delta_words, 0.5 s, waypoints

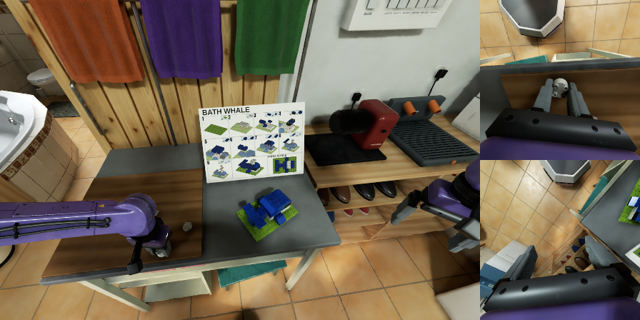R 398 397 189, 0 100 0, -82 0 57, 94. L -239 598 224, 0 100 0, -99 0 11, 30. Base. Camera 634, 0 70 71, 100 0 0

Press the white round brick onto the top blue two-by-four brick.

R right 0 L right 51 up 54 away 23 ccw 4 close 30 B500500500
